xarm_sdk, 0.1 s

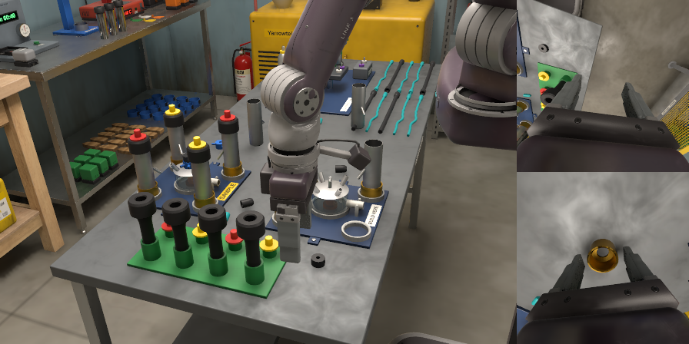R 534 -200 34, 0 0 -100, 48 88 0, 72. L 305 472 230, 0 0 -100, -11 99 0, 74. Base. Camera 102 1049 681, 36 -80 -48, -92 -38 -6
right.set_servo_cartesian([533.8, -199.9, 34.0, -180.0, -0.2, 151.4])
right.set_gripper_position(649)
left.set_servo_cartesian([304.8, 471.8, 230.3, -179.9, 0.0, -173.5])
left.set_gripper_position(671)
base.move(0.0, 0.0, 0.0)

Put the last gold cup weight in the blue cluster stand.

right.set_servo_cartesian([533.8, -199.5, 27.2, -179.9, -0.2, 151.9])
right.set_gripper_position(423)
left.set_servo_cartesian([304.6, 471.9, 230.3, -179.9, 0.0, -173.5])
base.move(-0.1, 0.1, 0.0)
